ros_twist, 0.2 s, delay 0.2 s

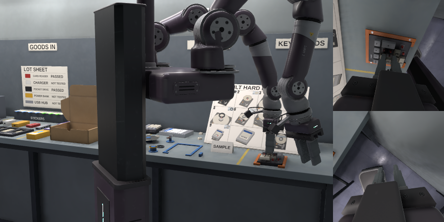R 339 -287 948, 30 -10 -95, -3 -100 9, 28. L 446 -9 898, -1 1 -100, -76 -65 0, 17. Base. Camera -491 -983 1245, 45 88 -15, 89 -46 0

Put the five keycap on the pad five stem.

right_twist: {linear: {x: 0.000, y: 0.000, z: 0.000}, angular: {x: 0.00, y: 0.00, z: 0.00}}
right_gripper: {position: 0.028}
left_twist: {linear: {x: -0.001, y: -0.005, z: -0.011}, angular: {x: 0.00, y: 0.00, z: 0.00}}
left_gripper: {position: 0.013}
cmd_vel: {linear: {x: 0.000, y: 0.000}, angular: {z: 0.00}}
